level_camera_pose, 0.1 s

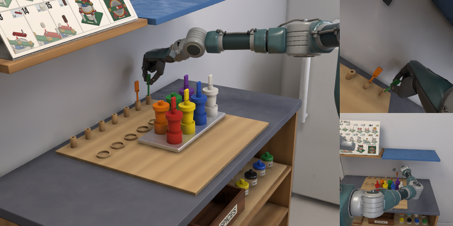R -83 514 1541, -33 92 21, -78 -39 48, 0, tips 15 35 124, 16 54 125, 7 43 70, -10 40 63, -21 40 56. Base. Camera 613, -1 38 92, 100 2 0
R479629635467592521422461548000t500500500i500500500m500500500r500500500l500500500 B500500500

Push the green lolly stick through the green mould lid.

R479623635467592521422461548000t502508498i501494498m500500497r500500497l501501499
